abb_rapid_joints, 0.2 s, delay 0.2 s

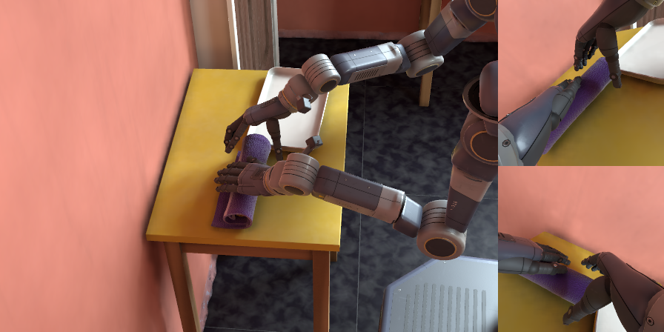R joints 30 36 -69 90 16 -54 47, 566 -16 793, 15 32 -93, 98 8 18, 96, tips 15 -12 123, 21 106 124, 4 107 125, -13 107 122, -27 101 104. L joints -13 16 10 90 22 -67 -18, 531 76 753, 4 -23 -97, -92 38 -13, 27, tips 56 -104 74, 27 -141 100, 5 -152 104, -17 -144 98, -39 -123 85. Torso joints 511. Base. Camera 224 1228 2008, 20 -69 -70, -97 -21 -7
T_ROB_R: MoveAbsJ [30.0,36.2,-69.4,89.8,15.6,-54.4,47.1], vmax, fine, tool0;
T_ROB_R: g_MoveTo 96.0;
T_ROB_R: Set_thumb [15.0,-12.2,123.0];
T_ROB_R: Set_index [21.1,105.7,124.2];
T_ROB_R: Set_middle [3.7,106.5,125.2];
T_ROB_R: Set_ring [-12.7,106.9,121.9];
T_ROB_R: Set_little [-27.0,101.2,103.9];
T_ROB_L: MoveAbsJ [-13.4,15.7,10.5,90.3,21.9,-67.1,-18.2], vmax, fine, tool0;
T_ROB_L: g_MoveTo 27.5;
T_ROB_L: Set_thumb [55.8,-103.9,74.2];
T_ROB_L: Set_index [27.2,-140.9,99.6];
T_ROB_L: Set_middle [4.8,-151.9,103.9];
T_ROB_L: Set_ring [-17.2,-144.3,97.9];
T_ROB_L: Set_little [-39.3,-123.0,85.0];
Set_torso [510.7];
Set_base [0.0,0.0,0.0];

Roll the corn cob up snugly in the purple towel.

T_ROB_R: MoveAbsJ [30.1,36.0,-69.5,90.0,15.3,-54.4,47.2], vmax, fine, tool0;
T_ROB_R: g_MoveTo 95.8;
T_ROB_R: Set_thumb [15.0,-12.6,123.1];
T_ROB_R: Set_index [21.0,105.9,124.4];
T_ROB_R: Set_middle [3.7,106.7,125.2];
T_ROB_R: Set_ring [-12.6,106.3,121.9];
T_ROB_R: Set_little [-27.7,104.1,102.1];
T_ROB_L: MoveAbsJ [-15.2,7.2,9.4,103.9,20.7,-67.6,-14.4], vmax, fine, tool0;
T_ROB_L: g_MoveTo 29.1;
T_ROB_L: Set_thumb [56.6,-103.6,74.1];
T_ROB_L: Set_index [27.0,-142.9,96.6];
T_ROB_L: Set_middle [4.8,-153.1,102.7];
T_ROB_L: Set_ring [-18.0,-145.2,97.5];
Set_base [-0.1,0.0,0.0];
